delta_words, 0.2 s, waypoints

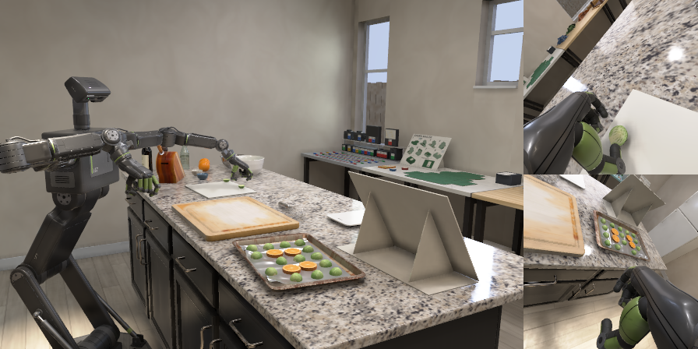R -406 358 1509, 0 100 -1, 97 0 -23, 30, tips 16 16 107, 16 78 108, 6 44 74, -10 40 66, -21 39 60. L -109 485 2412, 0 100 -1, -100 0 -2, 30, tips 16 -16 107, 16 -78 107, 7 -44 74, -10 -40 66, -21 -39 59. Base. Camera 534, 0 18 98, 100 0 0

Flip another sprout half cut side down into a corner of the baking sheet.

R right 0 tipaway 0 close 1t500500500i499500500m500500500r500500499l500500500 L down 20 close 1t500500500i500500500m500500500r500500500l501500499 B500500500
